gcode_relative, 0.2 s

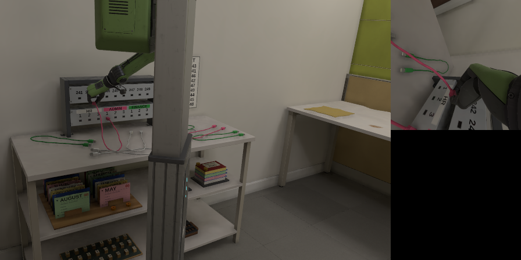R 373 -554 947, 37 -57 -74, 81 59 -5, 2, tips 15 34 124, 16 58 125, 7 45 63, -10 43 56. Base. Camera -255 1064 1352, 6 -95 -30, -99 -8 7

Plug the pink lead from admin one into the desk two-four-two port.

G91 G1 X5.8 Y-1.8 Z13.8 A0.3 B1.1 C0.2 S0.0
